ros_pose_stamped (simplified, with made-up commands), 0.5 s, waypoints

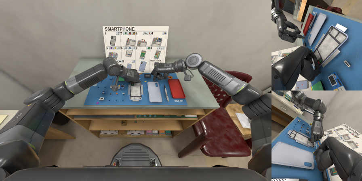R 505 -119 66, 9 33 -94, 24 91 34, 0, tips 21 45 80, 17 48 125, 6 44 75, -10 40 66, -23 39 60. L 525 19 16, 42 5 -90, 0 100 5, 0, tips 17 -37 107, 19 -55 108, 6 -44 69, -10 -40 62, -21 -40 56. Base. Head 0 50. Camera 89 -1 494, 61 0 -79, 0 -100 0
right_pose: {position: {x: 0.5049, y: -0.1193, z: 0.0662}, orientation: {x: 0.127, y: 0.977, z: 0.172, w: 0.023}}
right_gripper: {position: 0.0000}
right_thumb: {thumb_x: 0.0206, thumb_y: 0.0447, thumb_z: 0.0802}
right_index: {index_x: 0.0171, index_y: 0.0481, index_z: 0.1246}
right_middle: {middle_x: 0.0058, middle_y: 0.0438, middle_z: 0.0745}
right_ring: {ring_x: -0.0102, ring_y: 0.0403, ring_z: 0.0658}
right_little: {little_x: -0.0225, little_y: 0.0388, little_z: 0.0600}
left_pose: {position: {x: 0.5255, y: 0.0191, z: 0.0161}, orientation: {x: 0.005, y: 0.976, z: 0.025, w: 0.217}}
left_gripper: {position: 0.0000}
left_thumb: {thumb_x: 0.0175, thumb_y: -0.0366, thumb_z: 0.1065}
left_index: {index_x: 0.0189, index_y: -0.0548, index_z: 0.1083}
left_middle: {middle_x: 0.0062, middle_y: -0.0436, middle_z: 0.0694}
left_ring: {ring_x: -0.0096, ring_y: -0.0400, ring_z: 0.0620}
left_little: {little_x: -0.0214, little_y: -0.0399, little_z: 0.0559}
base: {forward: 0.0000, left: 0.0000, turn_left: 0.000}
head: {pan: -0.002, tilt: 0.874}

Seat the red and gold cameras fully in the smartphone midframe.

right_pose: {position: {x: 0.5051, y: -0.1191, z: 0.0661}, orientation: {x: 0.127, y: 0.977, z: 0.171, w: 0.023}}
right_thumb: {thumb_x: 0.0205, thumb_y: 0.0447, thumb_z: 0.0801}
right_index: {index_x: 0.0176, index_y: 0.0483, index_z: 0.1251}
right_middle: {middle_x: 0.0058, middle_y: 0.0431, middle_z: 0.0750}
right_ring: {ring_x: -0.0102, ring_y: 0.0404, ring_z: 0.0657}
right_little: {little_x: -0.0224, little_y: 0.0383, little_z: 0.0601}
left_pose: {position: {x: 0.5274, y: 0.0185, z: 0.0150}, orientation: {x: 0.005, y: 0.976, z: 0.025, w: 0.217}}
left_thumb: {thumb_x: 0.0177, thumb_y: -0.0393, thumb_z: 0.1055}
left_index: {index_x: 0.0192, index_y: -0.0528, index_z: 0.1074}
left_middle: {middle_x: 0.0062, middle_y: -0.0435, middle_z: 0.0688}
left_ring: {ring_x: -0.0104, ring_y: -0.0408, ring_z: 0.0612}
left_little: {little_x: -0.0212, little_y: -0.0402, little_z: 0.0558}
base: {forward: 0.0000, left: -0.0001, turn_left: 0.000}
head: {pan: -0.004, tilt: 0.872}
